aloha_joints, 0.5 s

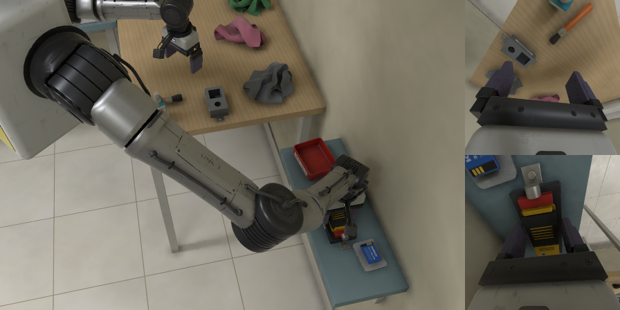R joints 19 55 -40 68 62 -64 -51, 424 -546 42, 0 0 -100, -80 59 0, 64. L joints 45 18 -65 94 48 -98 63, 477 47 187, 0 0 -100, 0 100 0, 94. Torso joints 545. Base. Camera -227 -784 1133, 45 41 -79, 66 -75 -2
[0.784, 0.320, -1.133, 1.637, 0.836, -1.713, 1.092, 1.00, 0.326, 0.953, -0.694, 1.181, 1.088, -1.120, -0.896, 0.68, 0.545, 0.000, 0.000, 0.000]

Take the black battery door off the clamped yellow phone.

[0.784, 0.320, -1.133, 1.637, 0.836, -1.713, 1.092, 1.00, 0.326, 0.953, -0.694, 1.181, 1.088, -1.119, -0.896, 0.26, 0.545, 0.000, 0.000, 0.000]
